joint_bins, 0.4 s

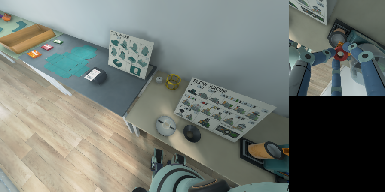R joints 63 20 85 14 76 41, 252 -425 1068, 4 10 -99, -31 -94 -11, 22, tips 0 -12 146, 22 9 153, -19 9 150. Torso joints 228. Base. Camera 42 226 1462, 52 12 -85, 23 -97 0

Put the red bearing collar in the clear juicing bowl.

155 163 83 132 143 139 13 128 128 128 128 128 128 128 128 128 128 128 128 128
